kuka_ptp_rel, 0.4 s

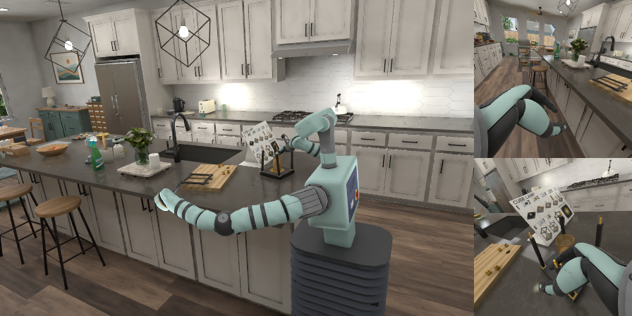R joints 5 69 25 116 73 -92 144, 490 -497 178, 76 33 -57, 22 -94 -24, 15, tips 12 20 105, 13 59 105, 5 36 61. L joints 69 48 -31 49 118 -67 35, 703 257 148, 2 -77 -64, -100 -3 0, 12, tips 13 -22 105, 13 -56 105, 5 -36 63. Torso joints 253. Base. Camera -233 1238 786, 48 -82 -31, -87 -48 -6

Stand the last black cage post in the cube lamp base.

R: PTP_REL {A1 0.05, A2 0.15, A3 -0.29, A4 0.36, A5 -0.48, A6 -0.21, A7 0.34}
R: GRIP(13.0)
L: PTP_REL {A1 -0.03, A2 -0.11, A3 0.17, A4 -0.55, A5 0.27, A6 -0.18, A7 -0.49}
L: GRIP(11.5)
SET_base({forward 0.4, left -0.6, turn_left 0.04})
